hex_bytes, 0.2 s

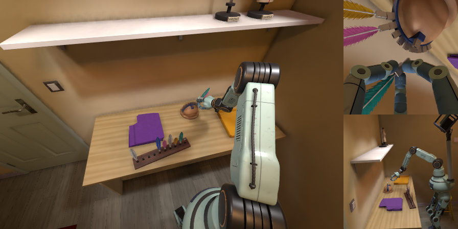R 206 660 696, -47 57 68, -83 -2 -56, 9, tips 0 -13 146, 10 5 145, -12 6 146. Base. Camera 834, 0 76 66, 100 0 0

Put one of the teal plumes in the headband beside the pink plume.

81C6878D77EF7FD820FFF800800800800800800800800800800800800
